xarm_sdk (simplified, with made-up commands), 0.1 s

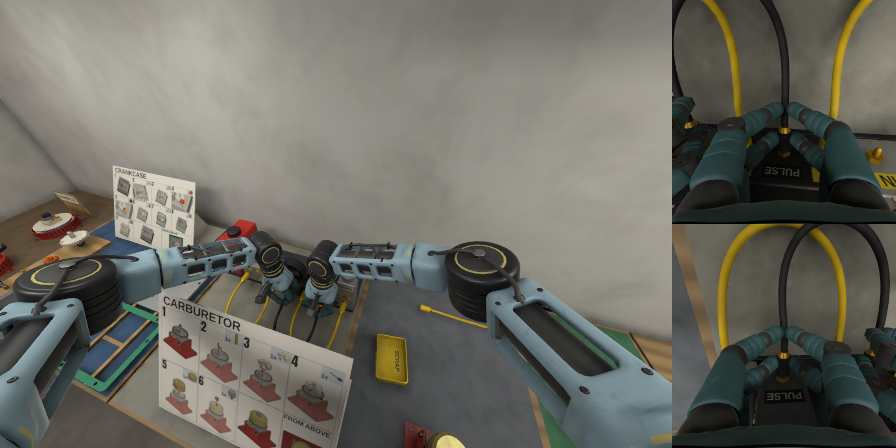R 462 57 59, 0 9 -100, 26 96 9, 1, tips 19 -8 132, 19 9 132, -19 11 131, -19 -13 130. L 499 166 56, 2 -9 -100, 31 95 -9, 2, tips 19 10 132, 19 -8 132, -19 -12 130, -19 13 130. Base. Camera 120 8 678, 76 1 -65, 1 -100 0
right.set_servo_cartesian([461.8, 57.2, 58.7, 175.0, -1.4, 165.1])
right.set_gripper_position(8)
right.move_thumb(18.9, -7.9, 132.0)
right.move_index(18.6, 9.3, 132.1)
right.move_middle(-18.6, 11.4, 130.5)
right.move_ring(-18.6, -13.0, 130.2)
left.set_servo_cartesian([499.2, 166.2, 55.7, -175.1, 2.5, 162.4])
left.set_gripper_position(18)
left.move_thumb(18.8, 10.2, 131.6)
left.move_index(18.6, -8.3, 132.1)
left.move_middle(-18.6, -11.8, 130.2)
left.move_ring(-18.6, 13.1, 130.2)
base.move(0.0, 0.0, 0.0)

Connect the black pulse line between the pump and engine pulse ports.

right.set_servo_cartesian([477.2, 51.4, 56.2, 174.9, -0.8, 164.8])
right.set_gripper_position(0)
right.move_thumb(18.7, 33.4, 95.5)
right.move_index(18.6, -42.0, 72.5)
right.move_middle(-18.6, -38.0, 77.9)
right.move_ring(-18.6, 36.3, 79.5)
left.set_servo_cartesian([513.7, 161.6, 54.9, -175.0, 3.3, 162.4])
left.set_gripper_position(0)
left.move_thumb(18.7, -30.4, 96.9)
left.move_index(18.6, 42.2, 72.4)
left.move_middle(-18.6, 36.8, 79.0)
left.move_ring(-18.6, -35.9, 79.4)
base.move(0.2, -0.1, 0.0)
